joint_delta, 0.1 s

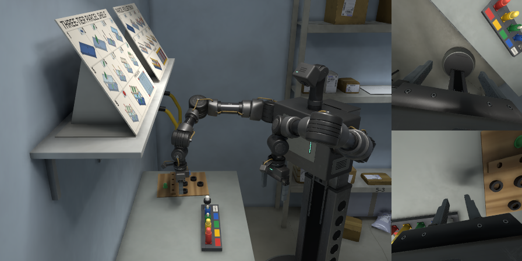R joints 96 39 -120 87 -64 6 -15, 559 -353 104, 0 1 -100, -45 -89 0, 37. L joints 119 17 -103 134 -68 17 -153, 369 117 287, 0 0 -100, 0 -100 0, 110. Torso joints 744. Base. Camera 1267 1041 1060, -46 -80 -37, -87 50 -1

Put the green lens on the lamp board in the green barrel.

R514547463465519523422500 L508502504499500511499500 T493 B500500500
